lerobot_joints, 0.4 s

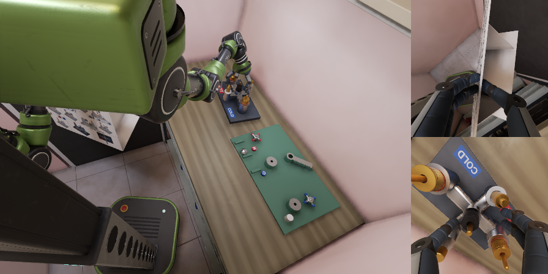R joints 20 45 49 -40 -91 -94, 659 -509 966, 0 0 -100, 31 95 0, 76, tips 0 -47 146, 12 45 147, -12 46 147. L joints -8 -4 142 -5 -103 160, 406 223 1072, -4 29 -96, 94 -32 -13, 0, tips 0 7 144, 12 -6 146, -12 -7 146. Torso joints 702. Base. Camera -175 -321 1671, 56 -4 -82, 5 -100 8
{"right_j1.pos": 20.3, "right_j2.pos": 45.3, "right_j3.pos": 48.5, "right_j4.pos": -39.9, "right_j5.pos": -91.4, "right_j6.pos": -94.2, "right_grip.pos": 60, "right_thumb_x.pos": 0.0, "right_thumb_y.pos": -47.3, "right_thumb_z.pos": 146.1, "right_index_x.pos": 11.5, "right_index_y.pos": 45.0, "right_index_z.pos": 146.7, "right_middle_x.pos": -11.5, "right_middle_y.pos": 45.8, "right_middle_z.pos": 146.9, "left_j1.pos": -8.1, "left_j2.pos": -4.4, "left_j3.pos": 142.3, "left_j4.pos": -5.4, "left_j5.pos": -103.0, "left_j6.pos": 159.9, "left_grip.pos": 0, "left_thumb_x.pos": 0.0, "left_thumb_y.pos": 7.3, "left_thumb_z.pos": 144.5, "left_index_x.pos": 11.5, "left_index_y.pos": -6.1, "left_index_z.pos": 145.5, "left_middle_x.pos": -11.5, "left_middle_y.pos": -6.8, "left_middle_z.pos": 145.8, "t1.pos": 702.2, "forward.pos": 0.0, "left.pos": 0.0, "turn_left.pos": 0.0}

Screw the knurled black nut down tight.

{"right_j1.pos": 21.5, "right_j2.pos": 45.4, "right_j3.pos": 48.0, "right_j4.pos": -39.8, "right_j5.pos": -90.3, "right_j6.pos": -95.0, "right_grip.pos": 39, "right_thumb_x.pos": 0.0, "right_thumb_y.pos": -31.9, "right_thumb_z.pos": 144.7, "right_index_x.pos": 11.5, "right_index_y.pos": 34.0, "right_index_z.pos": 145.8, "right_middle_x.pos": -11.5, "right_middle_y.pos": 31.5, "right_middle_z.pos": 145.9, "left_j1.pos": -8.2, "left_j2.pos": -4.3, "left_j3.pos": 142.4, "left_j4.pos": -5.4, "left_j5.pos": -103.1, "left_j6.pos": 159.9, "left_grip.pos": 0, "left_thumb_x.pos": 0.0, "left_thumb_y.pos": -17.3, "left_thumb_z.pos": 129.9, "left_index_x.pos": 11.5, "left_index_y.pos": 17.0, "left_index_z.pos": 131.5, "left_middle_x.pos": -11.5, "left_middle_y.pos": 16.6, "left_middle_z.pos": 132.4, "t1.pos": 702.4, "forward.pos": 0.1, "left.pos": -0.1, "turn_left.pos": 0.0}
